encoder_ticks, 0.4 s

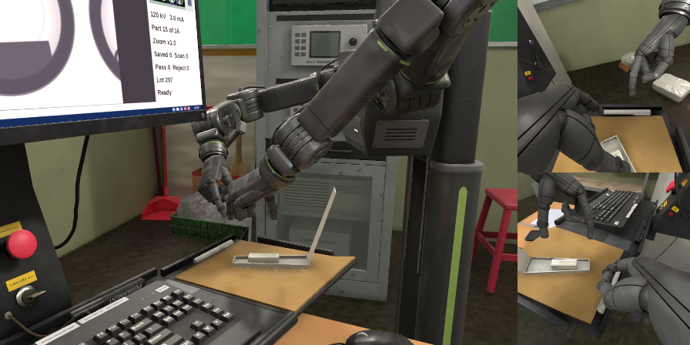R joints 75 14 -89 91 -86 50 -153, 408 144 174, -54 19 -82, 54 82 -17, 0, tips 28 66 79, 24 92 102, 5 34 54, -8 32 49, -19 32 46. L joints -12 121 -24 133 1 2 129, 376 275 196, -11 -44 -89, -99 16 4, 46, tips 12 1 105, 13 -79 106, 5 -36 62, -8 -34 55, -18 -33 50. Torso joints 601. Camera 419 1076 468, -7 -97 -23, -100 7 0
2900,2204,1038,3081,1069,2622,313,0,28,66,79,24,92,102,5,34,54,-8,32,49,-19,32,46,1913,3426,1770,3558,2060,2068,3520,46,12,1,105,13,-79,106,5,-36,62,-8,-34,55,-18,-33,50,601

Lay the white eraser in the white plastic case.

done
